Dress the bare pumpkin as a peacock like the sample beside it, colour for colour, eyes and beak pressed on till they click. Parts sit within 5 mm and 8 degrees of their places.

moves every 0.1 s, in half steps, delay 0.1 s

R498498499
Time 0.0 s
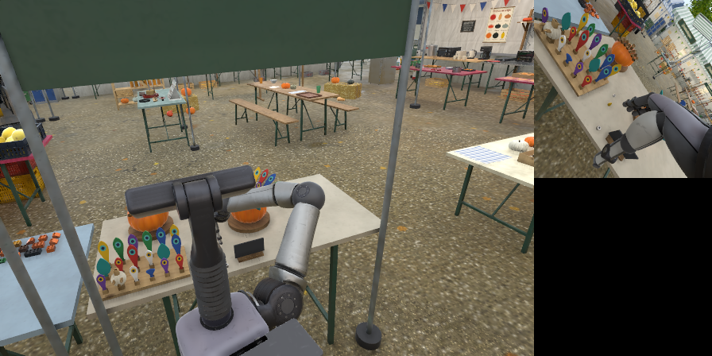C525 R440668486500600500449500586081t513490603i518589604m503590605r489590602e519605436

hold
Ri501500500r500491501
Rm501500500r500464495
Ri502500500m502500500r502447472
Rr502458456
Rr502482465
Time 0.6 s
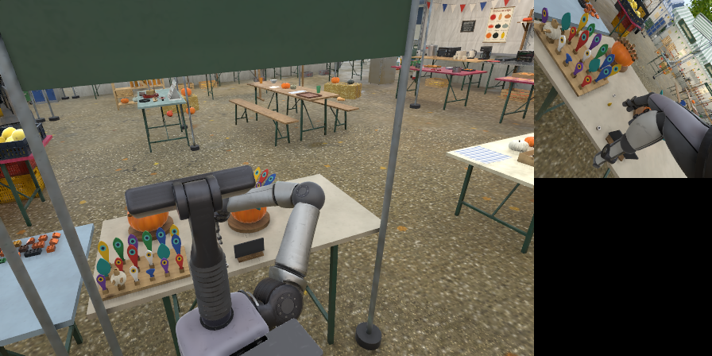C525 R440668486500600500449500586081t513490603i519589604m505590605r490542586e519605436

Rr501497483
Rr500499494
Rr500500495
B502498502
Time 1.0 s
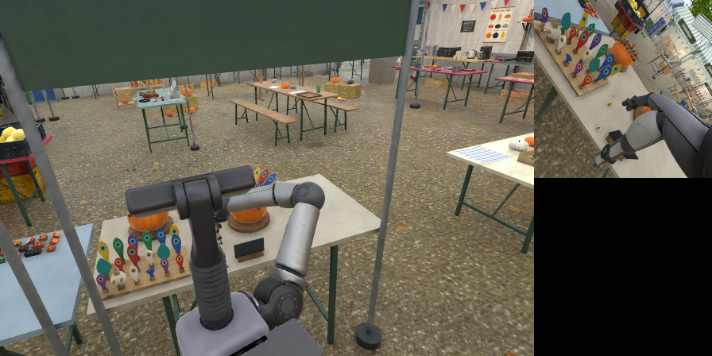C525 R440668486500600500449500586081t513489603i520589604m505590605r492533558e519605436

B506493508
B513486516
B519478523
B526472530
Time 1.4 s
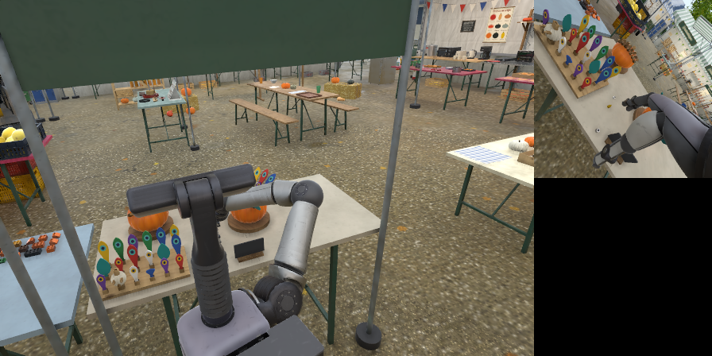C525 R437668489500600500446500584081t513489603i520589604m505590605r491533555e518605445

B531466537
B536461543
B540457548
B544454551
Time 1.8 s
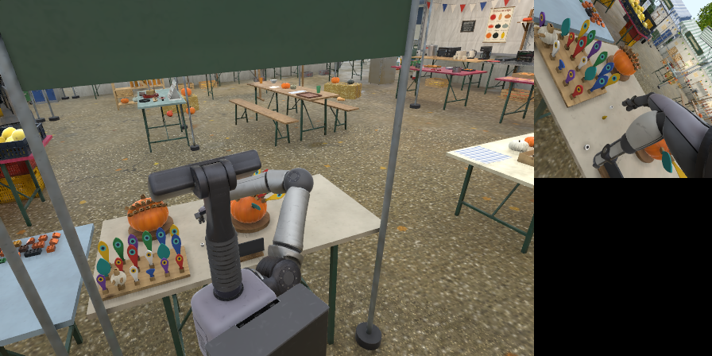C525 R429668502500600500438500579081t513489603i520589604m505590605r491533555e514605464

B547452554
B548451556
R497500498 B549450557
B548450556
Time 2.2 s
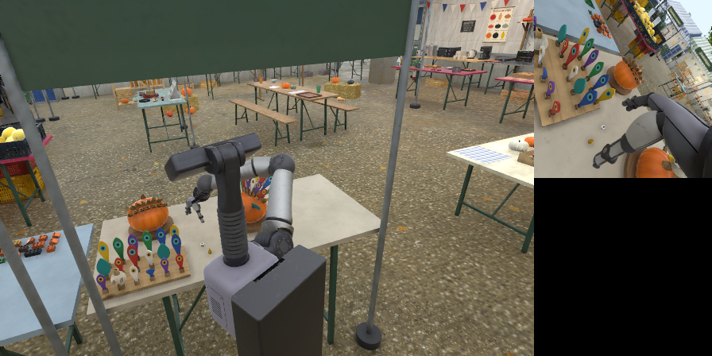C525 R410668524500600500425500566081t513489603i520589604m505590605r491533555e498605506

B546452555
B543455552
B540458548
B536461543
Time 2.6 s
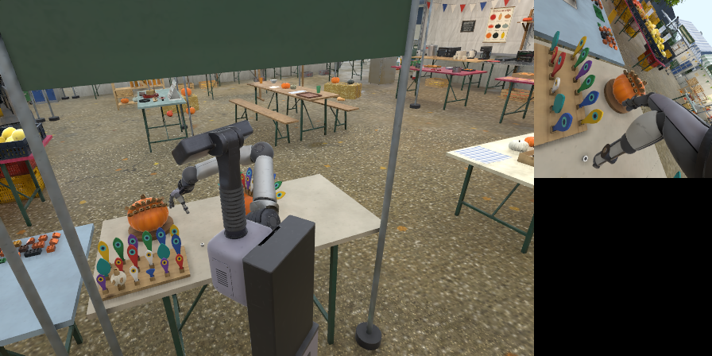C525 R389668540500600500415500553081t513489603i520589604m505590605r491533555e480605535

B532466537
B526472530
B519479523
B513486516
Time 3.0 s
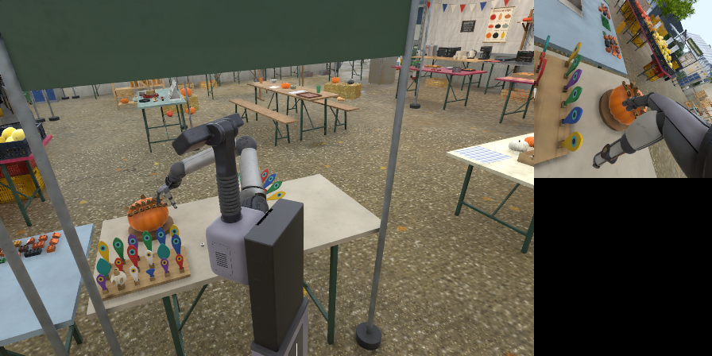C525 R376668548500600499411500545081t513489603i520589604m505590605r491533555e469605549

B507493509
hold
hold
hold
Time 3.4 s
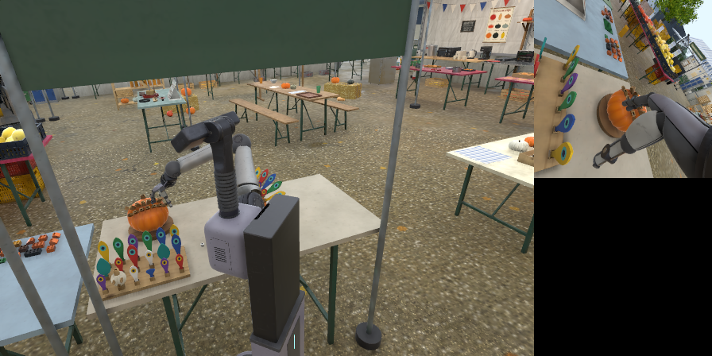C525 R371668550500600500409500542081t513489603i520589604m505590605r491533555e464605554

hold
hold
hold
hold
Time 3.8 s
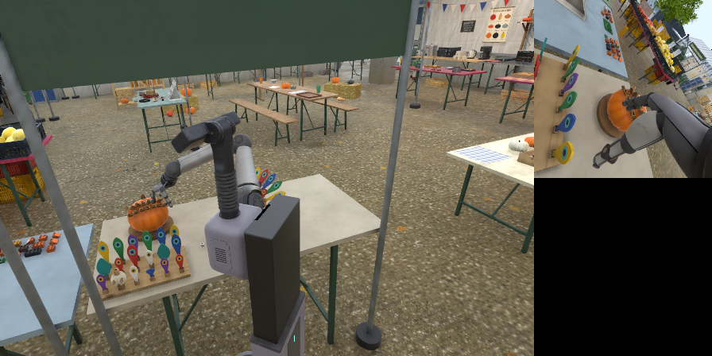C525 R371668550500600500409500542081t513489603i520589604m505590605r491533555e465605554

Rt500501500i500499500m500499500
R503504495501508498500t500509501i500488501m500491500
R506510494505516496500t500512501i500485501m500488500
R510518488507530493500t500514501i500487500m500488500
R514526485511542490500t500513500i500489500m500488500
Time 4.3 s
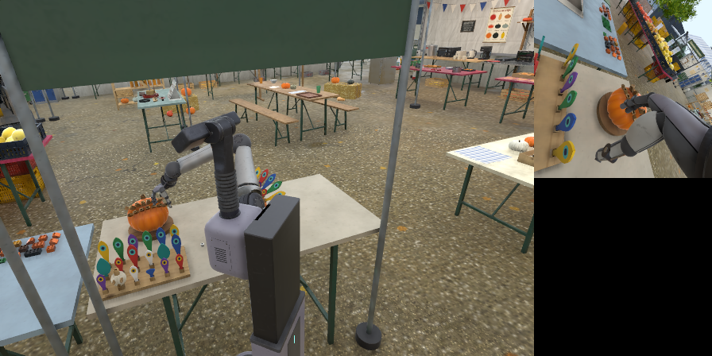C525 R372669549501600500411501546070t513497604i520578605m505582605r491533555e464604553

R517534480514556485500t500512500i500489500m500488500
R521542478515564484500t500506500i500495500m500488500e424468440
R521544478516568482500t500505500i500495500m500495500e415478439
R523546479515568484500m500496500e413492443
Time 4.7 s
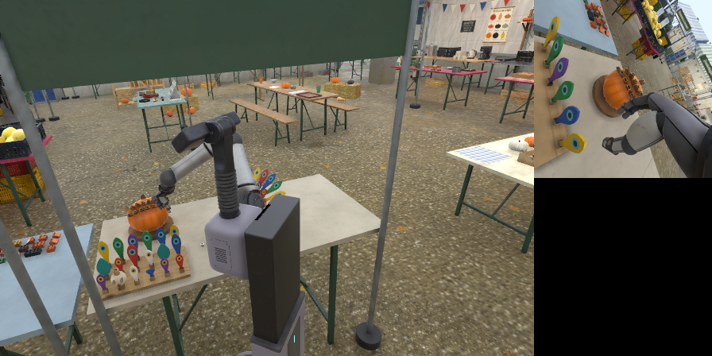C525 R376676546511599506432503574042t513511605i520565605m505565605r491533555e451597542

R519544481514558485500t500503500i500498500e419502449
R515546484512548489500t500503500i500498500m500497500e430510461
R510544488510530492500t500510498i500495499m500495498r500501498e447516476
R507540493505518496500t500501500i500501500m500501500r500501500e464516486
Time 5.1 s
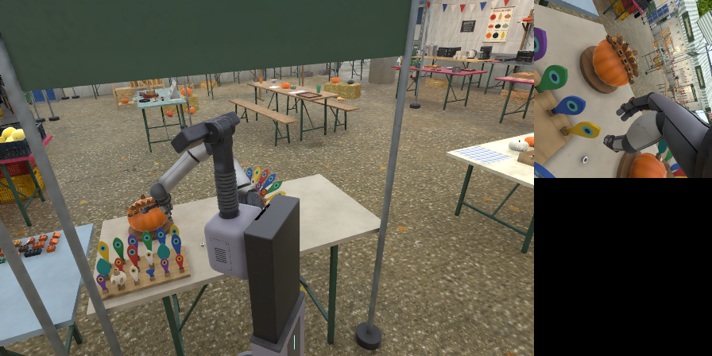C525 R379683544522597508459501591036t513515605i520563605m505563605r491533555e440597536

R505526496i500502500m500502500r500500501
hold
R501502498
hold
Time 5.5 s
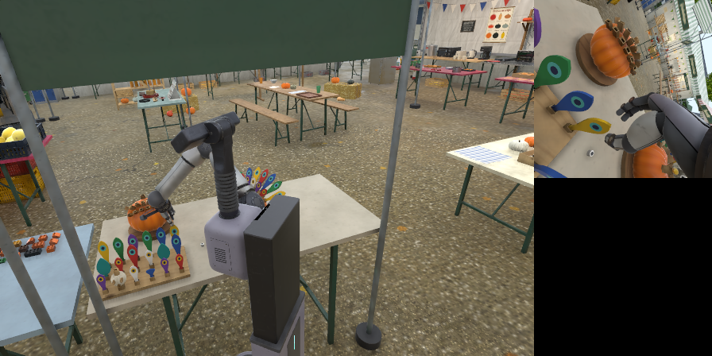C525 R380688543524597509466500594035t513516605i520563605m505563605r492534556e436599534

hold
hold
hold
R500496496
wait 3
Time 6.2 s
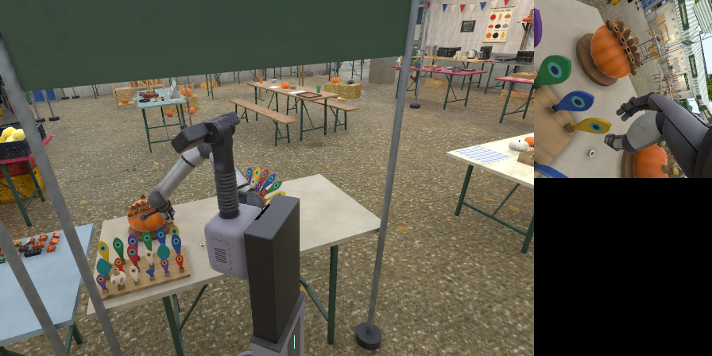C525 R380688543524597509466500594035t513516605i520563605m505563605r492534556e436599534

hold
R501512498501500498500t500506500i500495500m500496500
R504526498
R504546498i500495500m500496500
R502556497t500505500i500495500m500496500
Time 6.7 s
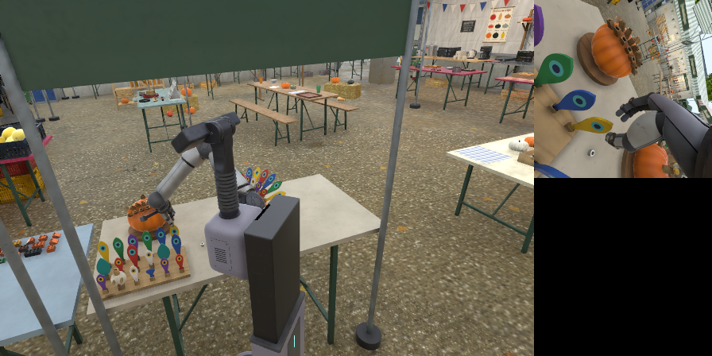C525 R380691543525596509466500594026t513521605i520559605m505560605r492534556e434600533

R501554498t500504500i500495500m500496500e472526503
R501542498t500504500i500495500m500496500e480522506
R501524498t500504500i500495500m500496500
Rt500504500i500495500m500496500
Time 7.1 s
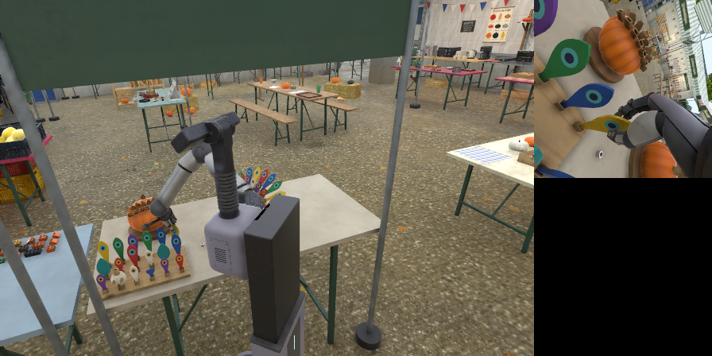C525 R380699543525596509466500594016t513525605i520553605m505555605r492534556e429604534

Rt500505500i500495500m500496500
Rt500505500i500495500m500496500
Rt500505500i500495500m500496500
Rt500505500i500494500m500495500
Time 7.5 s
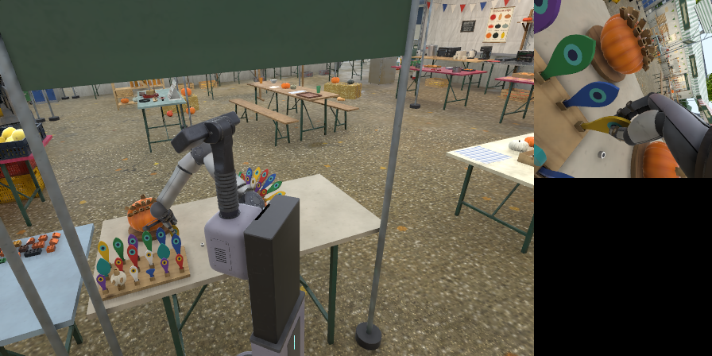C525 R380700543525596509466500594007t513530605i520547606m505551605r492534556e429605534

Rt500500499i500499499m500495500
Rt500500499m500497500
Rt501516494i498492497m500496497r500500499
Rt503529487i497486495m499491494r500500497
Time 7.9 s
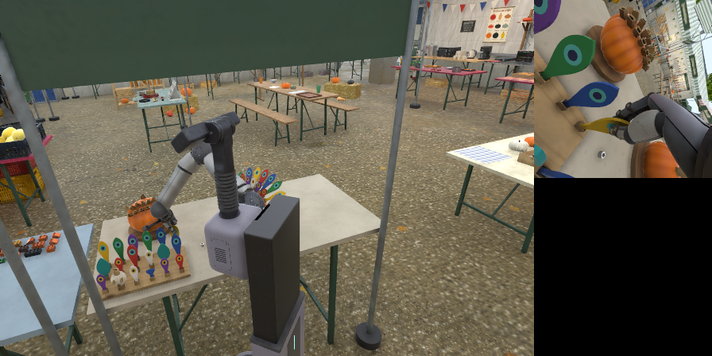C525 R380700543525596509466500594003t513530605i520545605m505546606r492534556e429605534

Rt505535480i495481491m499487491
R501496498t505533481i493482491m499485491r500500498
R501484498t505533481r500500498
R501468498r500500498
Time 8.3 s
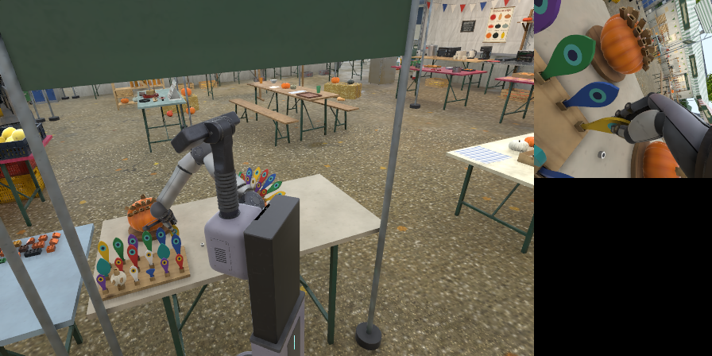C525 R380700543525596509466500594000t512534604i521544606m505546604r492534553e430604534

R500444500502500501500m499486492r500500498
R498422503506498506500
R493402519515492517500t506533481r500500498e555454492
R488392535530486528500e561450489
